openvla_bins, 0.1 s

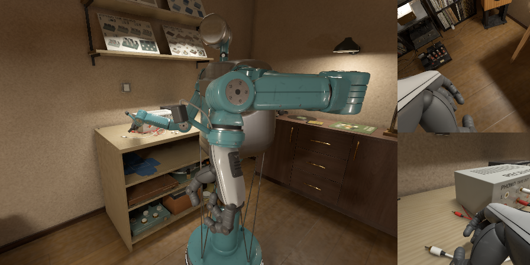R -480 -8 1405, -66 67 33, 19 -28 94, 13, tips 18 27 106, 18 66 108, 6 44 74. L 1 149 361, -51 74 43, -57 -67 48, 13, tips 17 -27 106, 17 -66 108, 6 -44 74. Base. Camera 1276, 1 -96 -29

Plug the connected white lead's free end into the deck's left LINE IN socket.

122 131 130 128 129 128 35 128 128 128 128 128 128 128 128 128 128 128 128 128 128 128 34 128 128 128 128 128 128 128 128 128 128 128 128
